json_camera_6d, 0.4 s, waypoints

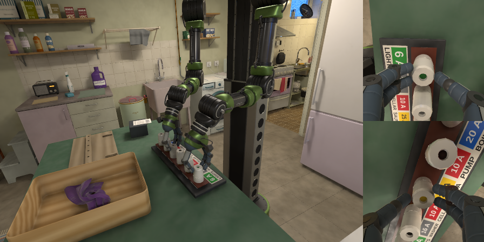R -40 113 880, 7 92 39, 57 -36 74, 34, tips 0 -28 145, 12 22 146, -12 23 146. L 61 173 713, 8 92 38, -90 23 -38, 32, tips 0 25 145, 12 -24 147, -12 -24 146. Base. Camera 529, -7 -92 -38
{"right": {"position": [-0.040, 0.113, 0.880], "rotation": [-0.820, -0.165, 0.549, 0.568, -0.358, 0.741], "gripper": 0.034, "thumb": [0.000, -0.028, 0.145], "index": [0.012, 0.022, 0.146], "middle": [-0.012, 0.023, 0.146]}, "left": {"position": [0.061, 0.173, 0.713], "rotation": [0.439, 0.311, -0.843, -0.895, 0.232, -0.381], "gripper": 0.032, "thumb": [0.000, 0.025, 0.145], "index": [0.012, -0.024, 0.147], "middle": [-0.012, -0.024, 0.146]}, "base": [0.000, 0.000, 0.000]}

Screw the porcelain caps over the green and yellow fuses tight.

{"right": {"position": [-0.040, 0.113, 0.880], "rotation": [0.003, -0.387, 0.922, 0.997, -0.067, -0.031], "gripper": 0.014, "thumb": [0.000, -0.011, 0.140], "index": [0.012, 0.011, 0.143], "middle": [-0.012, 0.012, 0.143]}, "left": {"position": [0.061, 0.175, 0.714], "rotation": [-0.051, 0.389, -0.920, -0.996, 0.051, 0.077], "gripper": 0.013, "thumb": [0.000, 0.011, 0.140], "index": [0.012, -0.013, 0.143], "middle": [-0.012, -0.014, 0.143]}, "base": [0.000, 0.000, 0.000]}
